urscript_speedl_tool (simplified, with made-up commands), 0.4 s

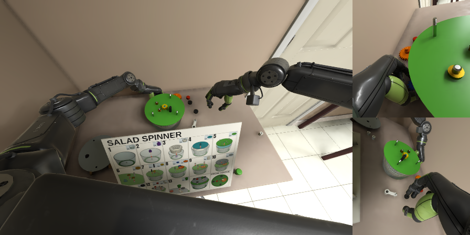R 165 422 339, 0 100 0, -87 0 49, 26, tips 15 26 124, 24 67 126, 7 67 126, -10 40 66, -21 39 59. L -98 589 493, 24 93 -28, -76 0 -65, 15, tips 15 -25 124, 15 -66 125, 6 -44 72, -10 -40 64, -21 -39 57. Base. Head 9 56. Camera 605, 0 83 56, 100 0 0

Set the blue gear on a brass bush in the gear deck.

right: speedl(in_tool([0.000, 0.000, 0.000, 0.00, 0.00, 0.00]), a=5)
right: rq_move(186)
right: set_thumb([0.000, 0.000, 0.000])
right: set_index([0.000, 0.000, 0.000])
right: set_middle([0.000, 0.000, 0.000])
right: set_ring([0.000, 0.000, 0.000])
right: set_little([0.000, 0.000, 0.000])
left: speedl(in_tool([0.024, -0.005, -0.102, 0.00, 0.00, 0.00]), a=5)
left: rq_move(254)
left: set_thumb([0.001, 0.009, 0.004])
left: set_index([0.000, -0.009, 0.004])
left: set_middle([0.000, 0.000, -0.011])
left: set_ring([0.000, 0.000, -0.011])
left: set_little([-0.001, -0.002, -0.007])
set_base([0.000, 0.000, 0.000])
set_head([0.00, 0.00])
